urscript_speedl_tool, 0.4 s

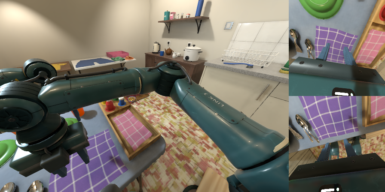R -191 303 117, 0 100 0, 83 0 56, 44. L -301 300 272, -1 100 0, 82 1 57, 44. Base. Camera 470, 0 55 84, 100 0 0

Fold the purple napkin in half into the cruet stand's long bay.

speedl(in_tool([0.000, 0.000, 0.027, 0.00, 0.00, 0.00]), a=5) # right
rq_move(153) # right
speedl(in_tool([0.000, 0.000, 0.028, 0.00, 0.00, 0.00]), a=5) # left
rq_move(153) # left
set_base([0.000, -0.002, 0.000])
